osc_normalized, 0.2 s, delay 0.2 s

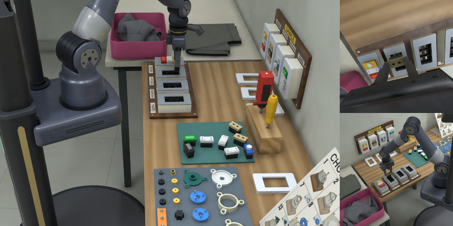R 479 115 102, -1 0 -100, -41 -91 1, 43. Base. Camera -271 -1237 943, 38 72 -58, 89 -46 2

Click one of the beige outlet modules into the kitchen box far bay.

[-0.002, 0.000, -0.004, 0.000, 0.000, 0.000, 0.41, 0.000, 0.000, 0.000]
